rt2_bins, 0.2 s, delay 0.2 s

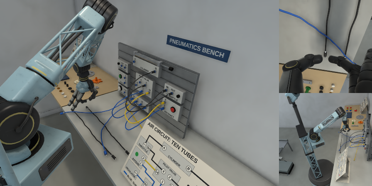R 708 180 92, 11 1 -99, -86 51 -9, 15, tips 0 -20 158, 30 125 157, 0 18 160, -30 122 159. Base. Camera -202 -471 769, 84 25 -49, 31 -95 5

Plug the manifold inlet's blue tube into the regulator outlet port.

0 109 167 127 126 136 177 229 128 128 128 128 128 128 128 128 128 128 128 128 128 128 128
